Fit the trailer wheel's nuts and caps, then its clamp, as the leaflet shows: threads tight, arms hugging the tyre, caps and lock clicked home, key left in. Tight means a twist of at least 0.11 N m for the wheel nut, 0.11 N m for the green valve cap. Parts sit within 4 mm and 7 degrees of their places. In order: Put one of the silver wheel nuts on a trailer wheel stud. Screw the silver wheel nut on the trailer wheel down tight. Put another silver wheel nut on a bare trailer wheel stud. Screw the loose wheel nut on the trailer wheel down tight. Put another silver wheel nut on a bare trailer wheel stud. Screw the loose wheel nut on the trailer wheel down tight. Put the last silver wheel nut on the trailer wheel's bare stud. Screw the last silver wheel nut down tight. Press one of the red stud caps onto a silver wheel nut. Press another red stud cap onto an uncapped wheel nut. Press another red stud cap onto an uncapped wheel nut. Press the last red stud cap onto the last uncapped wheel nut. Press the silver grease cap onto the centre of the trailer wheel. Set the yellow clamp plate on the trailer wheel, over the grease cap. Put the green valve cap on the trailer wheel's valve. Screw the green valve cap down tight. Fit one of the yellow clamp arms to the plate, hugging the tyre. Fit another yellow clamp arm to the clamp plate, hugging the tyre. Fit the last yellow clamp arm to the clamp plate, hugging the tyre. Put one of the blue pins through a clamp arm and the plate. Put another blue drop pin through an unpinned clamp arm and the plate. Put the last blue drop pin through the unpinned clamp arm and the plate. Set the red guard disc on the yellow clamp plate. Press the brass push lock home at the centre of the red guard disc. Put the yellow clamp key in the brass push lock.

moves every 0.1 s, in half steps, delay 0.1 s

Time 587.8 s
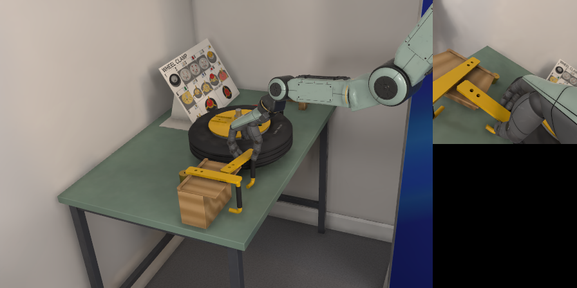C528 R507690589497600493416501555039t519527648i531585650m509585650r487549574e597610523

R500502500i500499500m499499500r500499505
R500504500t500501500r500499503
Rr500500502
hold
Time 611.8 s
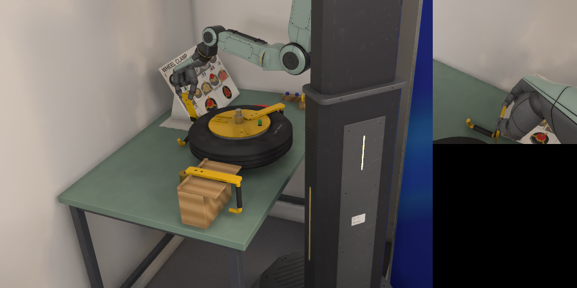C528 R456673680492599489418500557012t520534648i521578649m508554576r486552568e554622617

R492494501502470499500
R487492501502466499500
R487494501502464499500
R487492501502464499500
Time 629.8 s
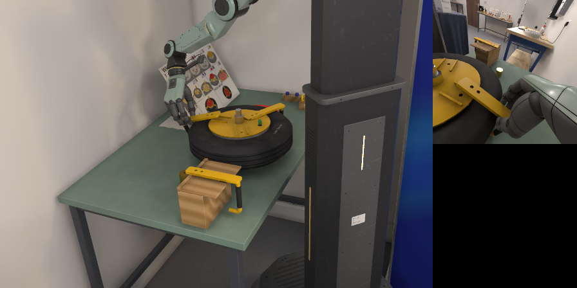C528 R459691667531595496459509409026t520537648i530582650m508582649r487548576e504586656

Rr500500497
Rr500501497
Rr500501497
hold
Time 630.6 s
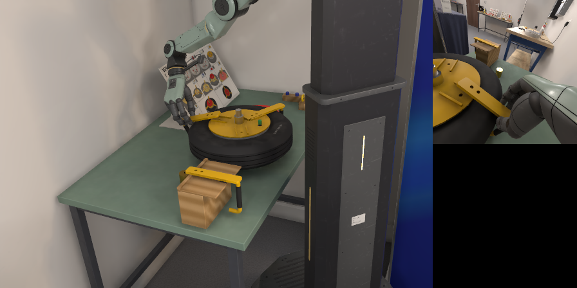C528 R459691667531595496460509409025t520537648i531582650m508582649r486550569e504586656

hold
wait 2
R501498502499500503500
R500496504499500507500
R501494508497500512500
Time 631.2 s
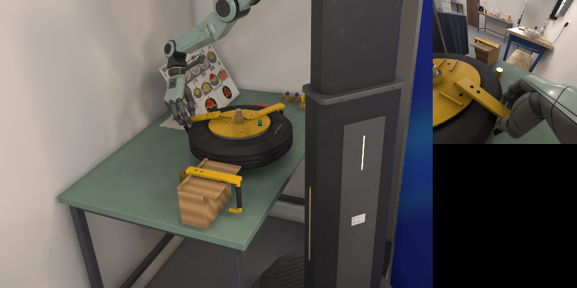C528 R458691668529596495459508409025t520537648i531582650m508582649r486552568e507589655

R502494510496500517500
R500492515496502521500
R494488518497502523500
R489484520497502523500
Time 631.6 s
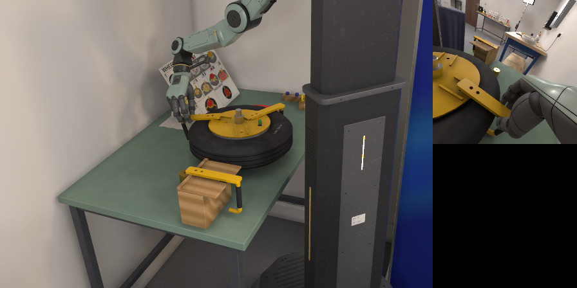C528 R457689670514599493458499409025t519537648i531582650m508582649r486552568e515597653

R483480522497502523500
R475480524500502520500
R468482522501502517500
R468486518500500511500
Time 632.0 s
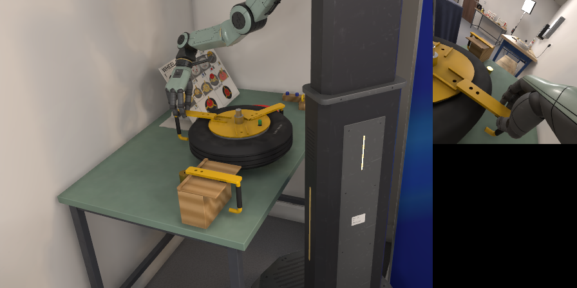C528 R452686675498600491457492410025t519537648i531582650m508582649r486552568e517597655

R472488516501500506500
R482490510502500504500
hold
R502498499
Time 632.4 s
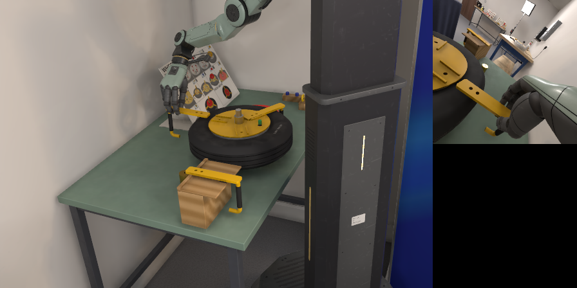C528 R447685678495600492458491410025t519537648i531582650m508582649r486552568e514592658

hold
hold
hold
R502498499
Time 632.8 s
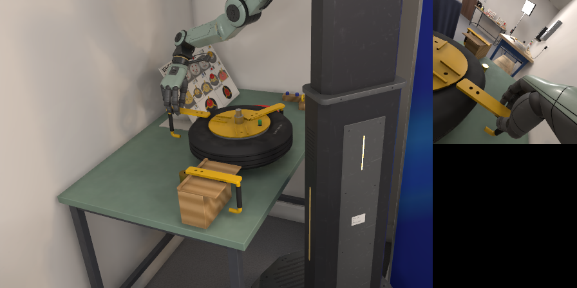C528 R448685677495600492458491410025t519537648i531582650m508582649r486552568e514592658

R506498498499502498500
R509500496
R510502493497502499500
R510502493497502497500
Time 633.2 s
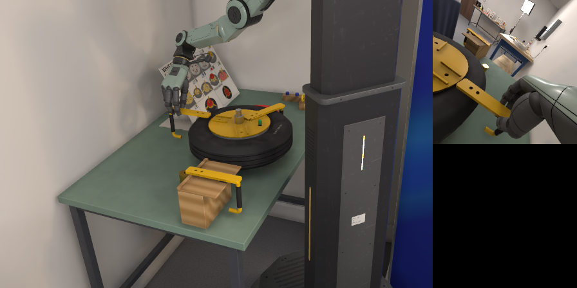C528 R449686677496600491456491410025t519537648i531582650m508582649r486552568e515594657

R509500496
R509498496i497478493m500482493
R511498495
R513496495
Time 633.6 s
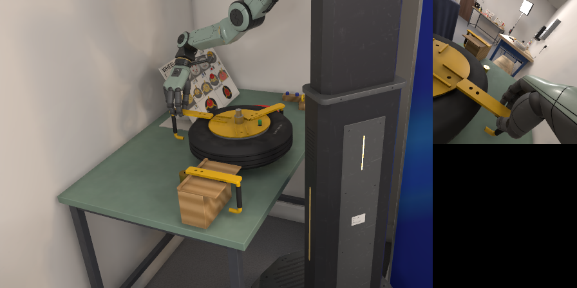C528 R451686676497600491456490411025t519537648i530582650m508582649r486552568e517596656

R511496495
R511498495
R507498497
hold
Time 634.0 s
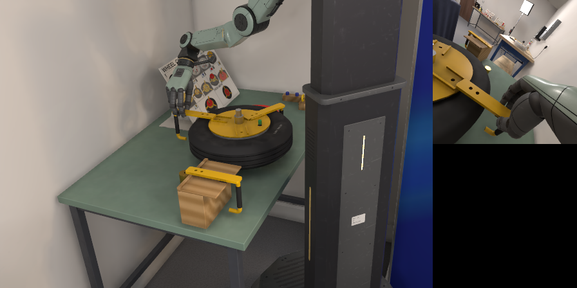C528 R453686675497600491456490411025t519537648i530582650m509582649r486552568e520599654

hold
R511496495
R521496489
R534498483
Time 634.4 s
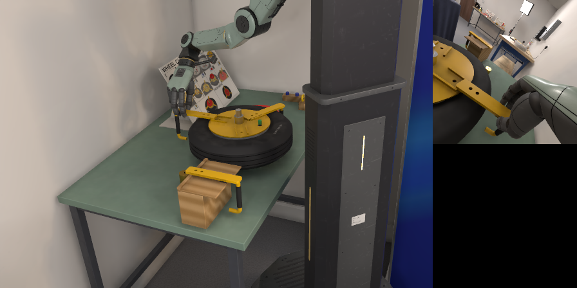C528 R456686673497600491456490411025t519537648i530582650m509582649r486552568e523602651

R540496481
R542498480
R539500479
R532500484
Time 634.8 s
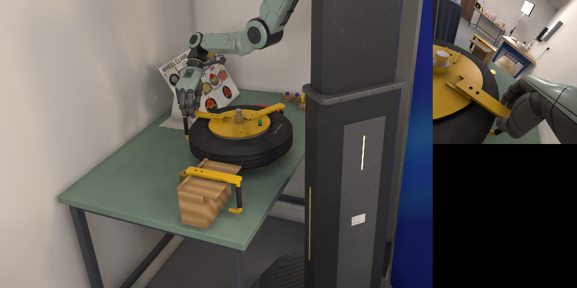C528 R464686669497600491456490411025t519537648i530582650m509582649r486552568e532610644

R525500487
R517500493
R511498495
Rt506535485
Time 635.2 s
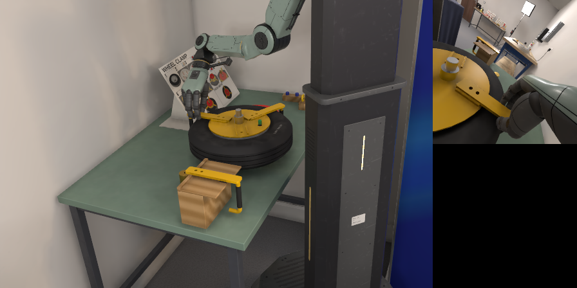C528 R468687667497600491456490411025t519537648i530582650m509582649r486552568e535612641

hold
hold
R499498498
R499500498
hold
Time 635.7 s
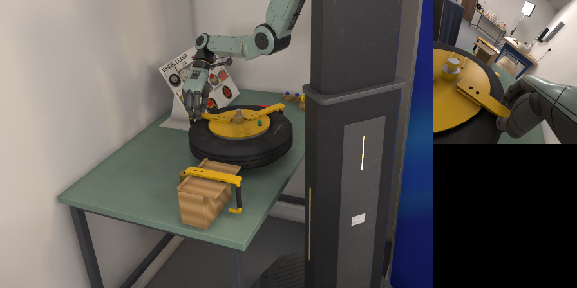C528 R468687667497600491456490411025t520537648i530581650m509581649r486552568e535612641

R500504500t503528490i498484495m499487495
R500502500500500500500t501510498i499494499m500495499
Rt500499500i500501500m501500500
Rm500501500
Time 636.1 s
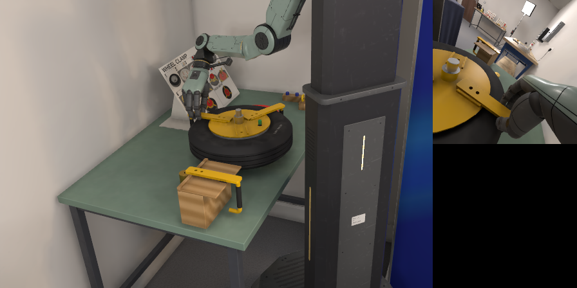C528 R468687667497600491456491411027t520536648i530582650m509582650r486552568e535612641

Rt500499500
Rt500499500i500500499m499500499
Rt500496500i500502500m500502499
Rt499489500i500506500m500506500r500498503
Rt499485500i500507500m500508500r500497507
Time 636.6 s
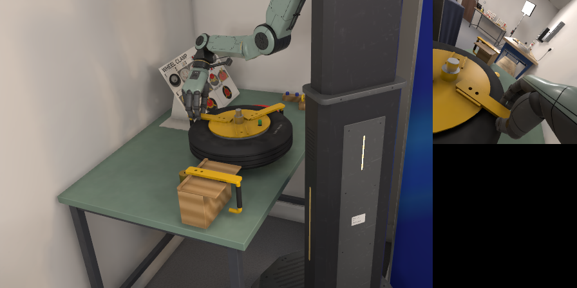C528 R468687667497600491456491411030t520535648i530585650m509585649r486552568e535612641

Rt499485501i500504500m500504501r500497508
Rt499488501i501500500m499500500r500499507
Rt499490501i500498500m500498500r500500505
R502502499t499491501i500498500m500497500r500500503
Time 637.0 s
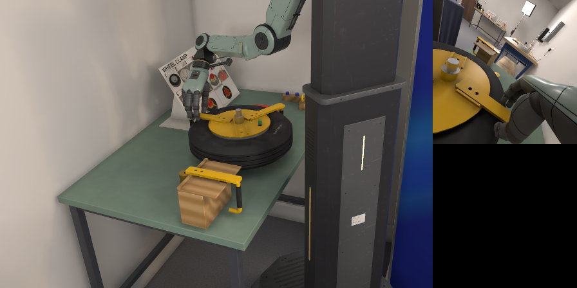C528 R468687667497600491456491411047t520524648i531590650m508590650r487549577e535612641

R502498499
R501492502t500494501i500499500m500499500
R501484502t500499501
R500476500t501506500
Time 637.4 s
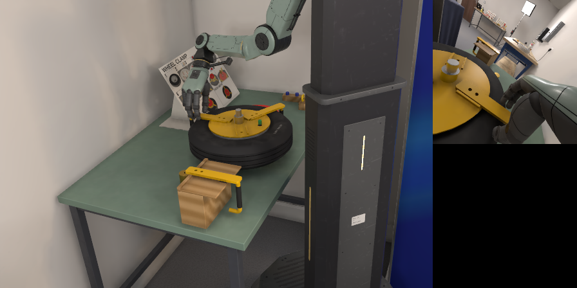C528 R468686667497600491456491411052t519517649i531589650m508588650r487549579e535613640

R499468498t501507500
R500468496
R506478473502496499500t500503500
R512492447504494498500
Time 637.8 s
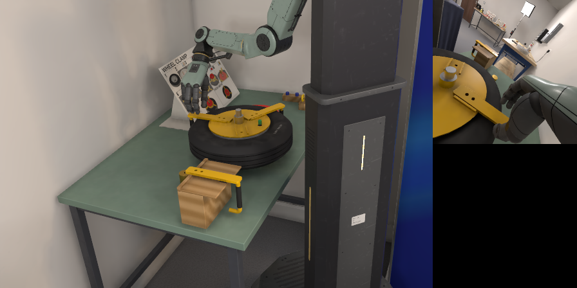C528 R468679666497600491456491411046t520523649i531588650m508588650r487549579e537614637

R516496426506492498500
R519496412504492498500
R520496404504490498500
R520496404504490498500
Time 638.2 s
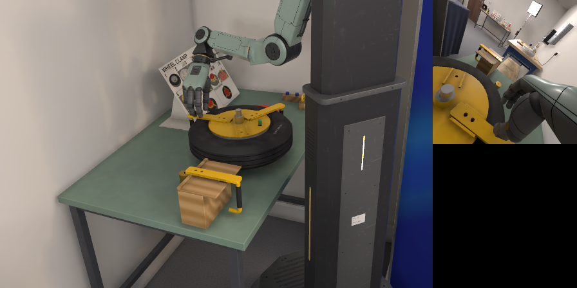C528 R472678652498600495461495408045t520524649i531588650m508588650r487549579e543618628

R520496404504490498500
R520496404503490497500
R519496403501490497500
R519496403500490500500
